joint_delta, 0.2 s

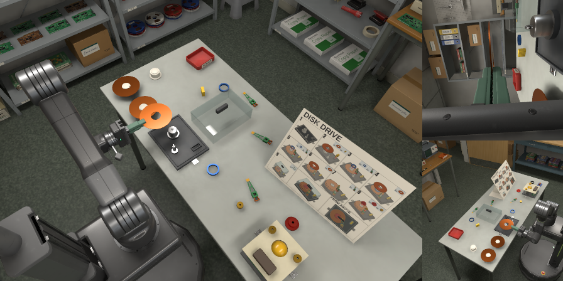R joints -88 57 126 -88 90 -87, 297 313 129, 100 -7 0, 0 0 -100, 1. Torso joints 492. Base. Camera 81 -389 1100, 33 41 -85, 79 -62 1

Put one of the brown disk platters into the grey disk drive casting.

R514533546456506579499
